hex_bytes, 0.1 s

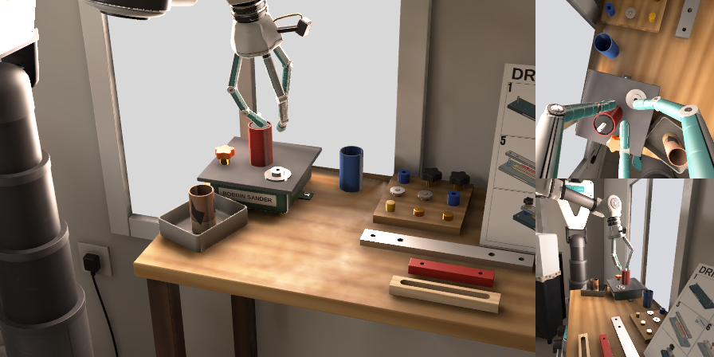R -9 612 1357, 16 98 14, -58 21 -78, 30, tips 0 -21 199, 18 11 199, -19 11 199. Camera 777, -2 47 88, 100 3 0

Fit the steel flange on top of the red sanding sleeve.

81281D85D7887E27A9DB38007AF81F85383682B7AD83782B
